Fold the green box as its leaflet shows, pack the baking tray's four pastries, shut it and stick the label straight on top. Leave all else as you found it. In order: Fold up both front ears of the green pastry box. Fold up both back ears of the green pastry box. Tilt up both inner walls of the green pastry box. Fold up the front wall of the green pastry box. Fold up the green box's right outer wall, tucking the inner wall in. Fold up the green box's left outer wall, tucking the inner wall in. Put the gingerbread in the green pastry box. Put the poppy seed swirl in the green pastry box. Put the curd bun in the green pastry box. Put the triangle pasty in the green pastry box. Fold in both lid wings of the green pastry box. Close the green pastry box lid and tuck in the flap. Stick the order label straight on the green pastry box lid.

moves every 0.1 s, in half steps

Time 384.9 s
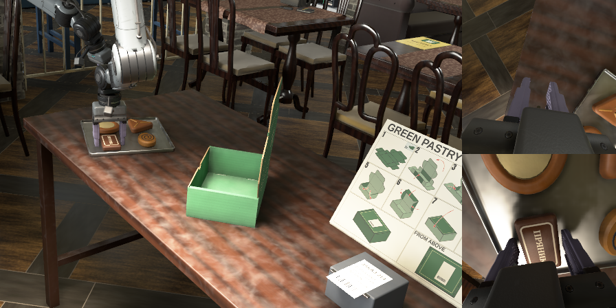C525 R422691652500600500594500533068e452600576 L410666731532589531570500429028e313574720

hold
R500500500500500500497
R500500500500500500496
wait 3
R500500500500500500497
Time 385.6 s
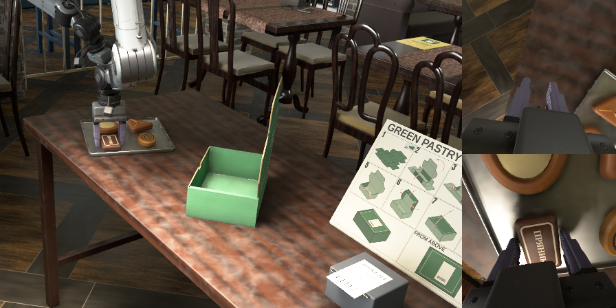C525 R422691652500600500594500533064e452600576 L410666731532589531570500429028e313574720

hold
R500500500500500500497
hold
R500500500500500500497
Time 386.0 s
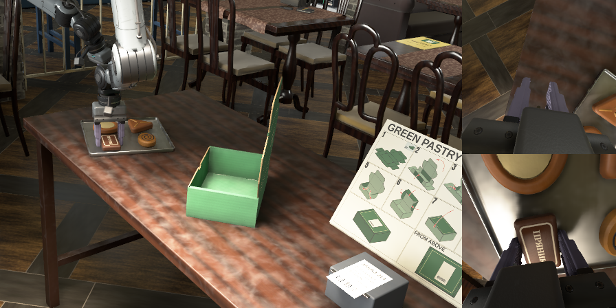C525 R422691652500600500594500533058e452600576 L410666731532589531570500429028e313574720

hold
hold
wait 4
R500478500
R502454496
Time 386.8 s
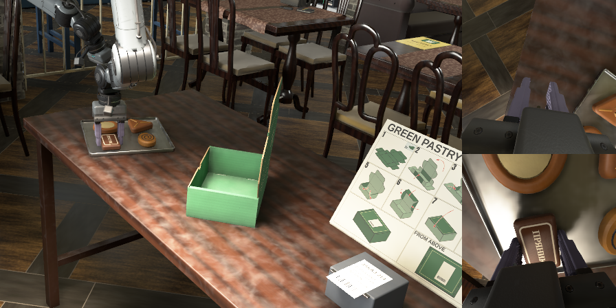C525 R422689652500600500594500533056e451600575 L410666731532589531570500429028e313574720

R516440485500502500500
R531434470500504500500
R547436455500508500500
R559444443500510500500
